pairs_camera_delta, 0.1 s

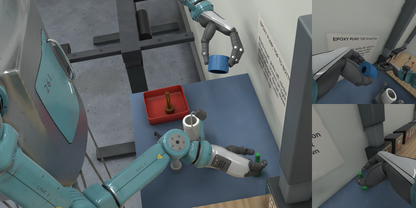R 249 132 1055, 73 -4 68, 59 53 -61, 14, tips 15 26 124, 15 67 125, 7 44 74. L 165 -114 1113, -11 99 -12, -96 -8 25, 45, tips 15 -16 124, 21 -76 126, 4 -77 125. Camera 955, -13 -68 -72

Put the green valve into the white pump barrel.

R: position x=+0 y=+0 z=+0 grip=-1 thumb thumb_x=+0 thumb_y=+2 thumb_z=+0 index index_x=+0 index_y=-2 index_z=+0 middle middle_x=+0 middle_y=+0 middle_z=+0 | L: position x=+0 y=+0 z=+0 grip=-15 thumb thumb_x=+3 thumb_y=-22 thumb_z=-4 index index_x=-1 index_y=+14 index_z=-3 middle middle_x=+0 middle_y=+7 middle_z=-1
